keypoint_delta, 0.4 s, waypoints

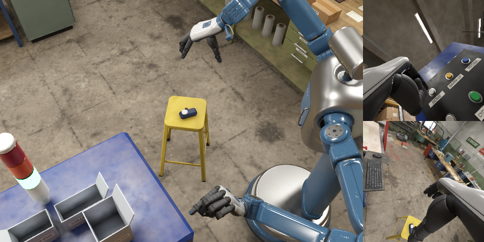R 86 1093 1177, 1 100 0, -98 0 21, 136, tips 21 -15 175, 30 148 177, 6 149 178, -18 150 173, -40 147 146. L 42 1181 483, -87 -6 -49, 6 97 -22, 0, tips 30 -62 114, 24 -69 177, 9 -62 106, -14 -57 94, -32 -55 85. Camera 2577, 0 80 60, 100 0 0

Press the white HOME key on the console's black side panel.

R504498503499501499499501499 L557499538500500499499500499t501500501i500501500m500500500r500500500l500500500
